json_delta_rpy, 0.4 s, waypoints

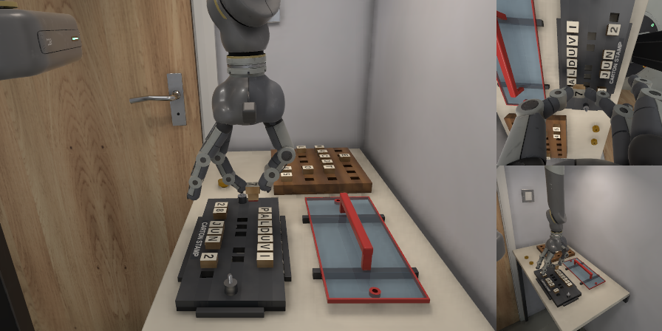R 435 -22 105, 1 0 -100, -98 20 -1, 18, tips 0 -22 175, 30 95 176, 0 19 178, -30 98 176. Camera 347 -590 354, 13 92 -36, 99 -16 -4

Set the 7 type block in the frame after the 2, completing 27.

{"arm": {"position": {"x": -68.5, "y": -95.2, "z": -11.3}, "rotation": {"roll": -0.2, "pitch": 0.3, "yaw": 0.0}, "grip": 0.02, "thumb": {"thumb_x": 0.0, "thumb_y": 13.9, "thumb_z": -5.1}, "middle": {"middle_x": 0.0, "middle_y": -21.9, "middle_z": -9.1}, "ring": {"ring_x": 0.0, "ring_y": -0.2, "ring_z": 0.1}}}
